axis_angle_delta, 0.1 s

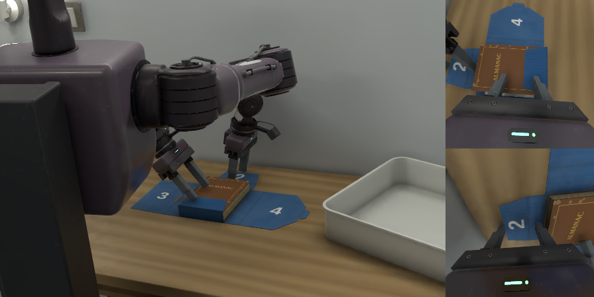R 616 -147 20, 1 21 -98, -99 17 3, 65. L 461 -87 48, -6 -60 -80, -98 17 -5, 57. Base. Camera -987 -602 802, 88 27 -39, 25 -96 -9

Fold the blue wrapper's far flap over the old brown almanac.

right position: 0.5 -0.1 -0.1; rotation: 0.24 0.96 0.14 0.5; gripper: 6.5
left position: -0.1 0.0 -0.6; rotation: 0.46 -0.87 0.17 0.9; gripper: 5.6
base: 0.0 0.0 0.0
